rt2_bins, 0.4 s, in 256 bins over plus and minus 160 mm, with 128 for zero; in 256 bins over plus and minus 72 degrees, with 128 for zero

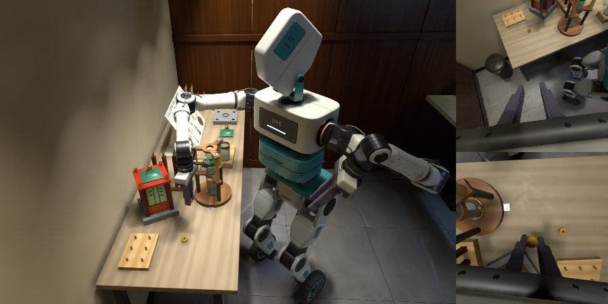R 507 -149 134, 0 0 -100, 82 57 0, 25. L 361 349 368, 25 -43 -87, -87 -50 0, 36. Base. Camera 1027 742 1060, -53 -64 -56, -76 65 -3

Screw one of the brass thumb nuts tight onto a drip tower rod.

0 86 124 192 128 128 154 235 128 128 128 128 128 128 183 128 128 128
